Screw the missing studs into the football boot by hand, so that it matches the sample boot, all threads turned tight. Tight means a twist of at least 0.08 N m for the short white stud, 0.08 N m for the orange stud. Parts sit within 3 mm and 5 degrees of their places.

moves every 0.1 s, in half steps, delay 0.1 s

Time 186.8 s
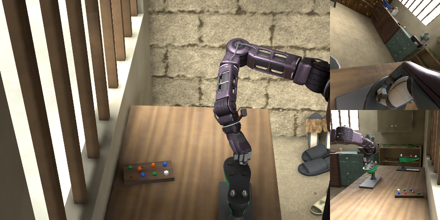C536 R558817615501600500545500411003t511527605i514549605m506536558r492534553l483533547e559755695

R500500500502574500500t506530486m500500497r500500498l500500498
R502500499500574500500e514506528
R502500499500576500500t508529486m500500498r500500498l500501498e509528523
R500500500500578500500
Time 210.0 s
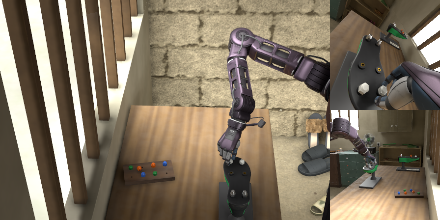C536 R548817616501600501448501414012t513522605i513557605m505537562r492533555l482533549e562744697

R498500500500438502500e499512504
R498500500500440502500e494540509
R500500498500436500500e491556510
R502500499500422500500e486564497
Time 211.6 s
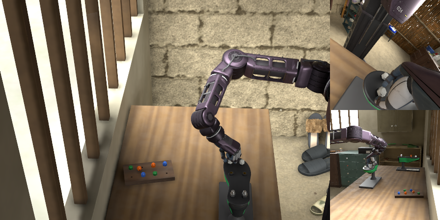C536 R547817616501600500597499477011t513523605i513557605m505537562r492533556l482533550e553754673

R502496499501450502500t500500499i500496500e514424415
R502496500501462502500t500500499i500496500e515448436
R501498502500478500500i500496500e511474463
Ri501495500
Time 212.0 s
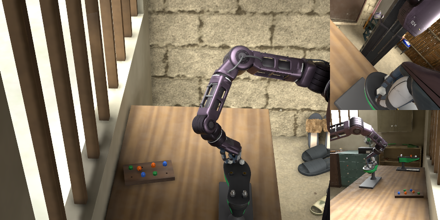C536 R547817615500600500599500510007t513524604i513552605m505537562r492533556l482533550e556740656

R502500500t500506499i501494498
Rt501514496i502486494m500500497r500500498l500500498
R502500499502518500500t502521492i504479490l501500498
R502500499500544500500r500500497e493514548
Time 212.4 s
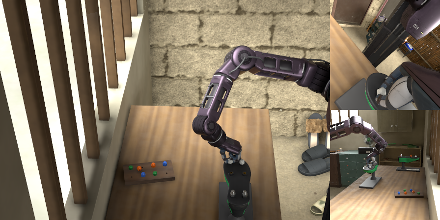C536 R547817616501600500599499510004t513526604i513550605m505537561r492533555l482533549e556740657

R502498500500572502500t502521492m500500497l501501498e491528588
R502498500500594502500r500500498e496538612
R502500500500606500500m500500497r500500498l500500498e507540619
R502500500500608500500e518540617
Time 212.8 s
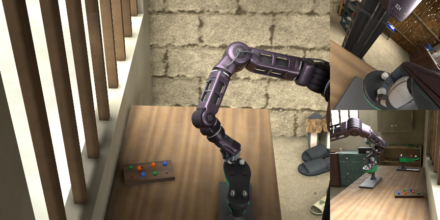C536 R547817616500600501589500455003t512527604i513550605m505537558r492533552l483534547e555746678

R502498500500610500500m500500497r500500498l500500498e524540606
R502498500498610500500e529532593
R502498500498598501500t505520492m500500498r500500498l500501498
R502498500500582502500
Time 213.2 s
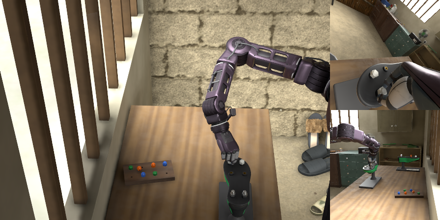C536 R547817616501600500530500405003t511528604i513550605m505537555r492533550l482534545e560751696

R502500500500572500500t505519493m500501498r500501498e515486524
R504500501500570500500e511506523
R504498501500572500500e508522520
R504500501500574500500e502536511
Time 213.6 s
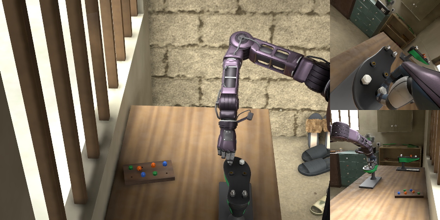C536 R547817616501600500477500403004t512528604i513550605m505538553r492534548l482534544e563752701

R504500501501584502500e493536496
R504498501501600502500
R504498499500606502500
R504500499500608500500e466476410
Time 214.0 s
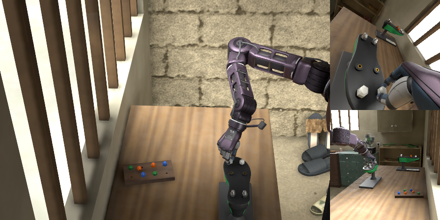C536 R547817616501600500423500437003t512528604i513551605m505538553r492534548l482534544e559756695

R507500497502610500500e470420376
R505500497504610501500e489380347
R504498501503612503500e511386342
R504498501503610503500e525412358
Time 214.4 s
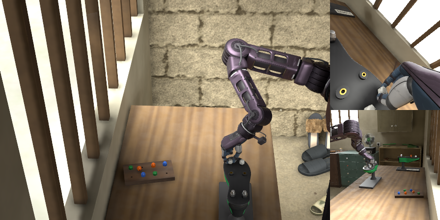C536 R547817615501600498400501502003t511529604i513551605m505538553r492534548l482534544e556742674

R504498501504608501500e537432371
R504496501504608499500e541450388
R502496499502578500500e527476430
R502496499502536500500
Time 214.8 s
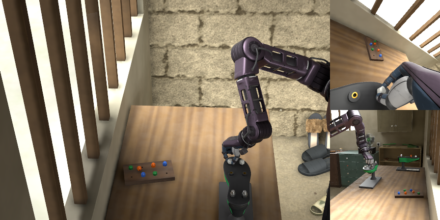C536 R547817616500600500438500578003t513528604i513551605m505538553r492534548l482534544e563727645

Ri504479491r500501499l500501499
hold
hold
hold
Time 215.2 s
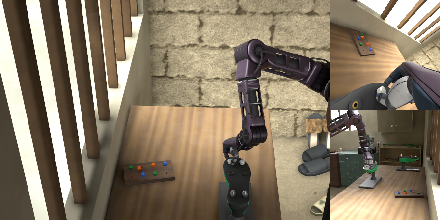C536 R547817616500600500444500583004t513528604i513551605m505538553r492535547l482535543e563727644

R504498499500496502500t501513496i502486495r500501500
R504498499500490502500t500503499i500497499r499500500
R502498499500480500500t500498500i500501500r500499500
R502498500500464500500t500496500i500503500r500499500
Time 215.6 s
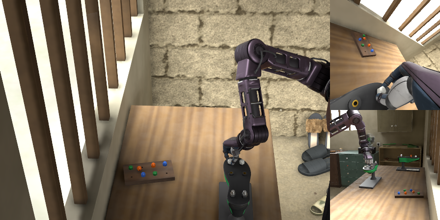C536 R547817616500600500438500578005t513527604i513553605m505538553r492535547l482535543e564726645

R502498500500434500500t500496500i500504500e495492538
R504498501500406500500t500497500i500503500e488500567
R504498501500392500500t500498500m500500501r500500501l500500501e482514594
R502500500500390500500m500499505r500500503l500499501e479528614
